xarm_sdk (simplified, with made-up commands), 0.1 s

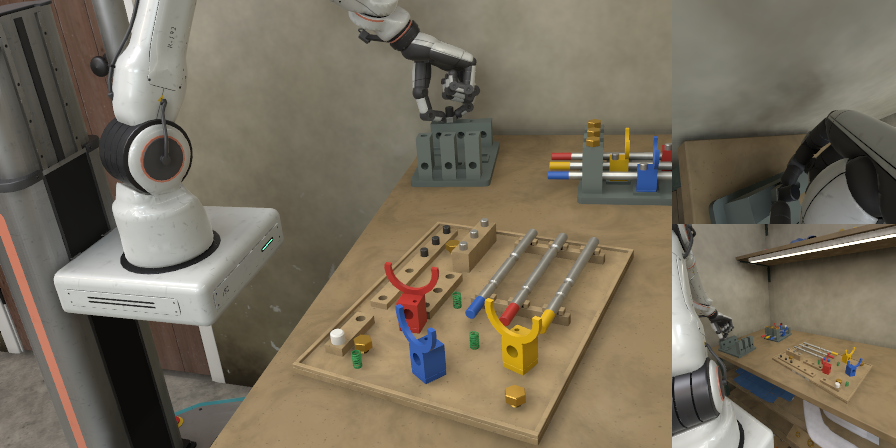R 443 510 69, 14 -17 -98, 75 66 -1, 9, tips 25 45 154, 25 87 158, 9 64 89, -15 61 80, -31 59 72. Base. Camera 766 -903 541, -36 83 -42, 93 34 -13
arm.set_servo_cartesian([442.6, 510.1, 69.0, -179.7, 12.7, 131.1])
arm.set_gripper_position(59)
arm.move_thumb(24.8, 44.5, 154.4)
arm.move_index(25.0, 86.6, 157.8)
arm.move_middle(9.2, 63.9, 88.6)
arm.move_ring(-14.6, 61.0, 79.6)
arm.move_little(-31.1, 59.3, 72.5)
base.move(0.0, 0.0, 0.0)

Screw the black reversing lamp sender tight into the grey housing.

arm.set_servo_cartesian([443.4, 510.5, 69.1, -179.3, 12.3, 140.6])
arm.set_gripper_position(101)
arm.move_thumb(24.7, 39.9, 154.5)
arm.move_index(24.0, 92.9, 156.7)
arm.move_middle(9.2, 62.9, 96.6)
arm.move_ring(-14.6, 61.0, 84.6)
arm.move_little(-31.2, 59.3, 76.5)
